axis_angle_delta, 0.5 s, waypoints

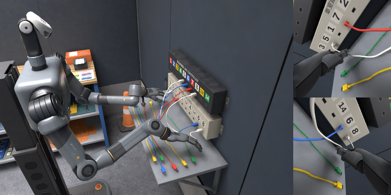R 637 -289 48, 21 -36 -91, 95 -12 27, 18, tips 71 87 86, 30 118 116, 6 125 122, -19 118 117. L 635 192 48, 21 38 -90, -95 -12 -27, 19, tips 71 -87 86, 30 -118 116, 6 -125 123, -19 -118 117. Base. Camera 275 -961 870, 21 81 -55, 96 -28 -4

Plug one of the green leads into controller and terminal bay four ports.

right position: 2.6 -2.6 3.0; rotation: -0.69 0.40 -0.61 21.6; thumb: 0.0 0.0 0.0; index: 0.0 0.0 0.0; middle: 0.0 0.0 0.0; ring: 0.0 0.0 0.0
left position: 2.5 2.7 3.3; rotation: 0.67 0.39 0.63 21.9; thumb: 0.0 0.0 0.0; index: 0.0 0.0 0.0; middle: 0.0 -0.1 0.0; ring: 0.0 0.0 0.0
base: 0.0 0.0 0.0
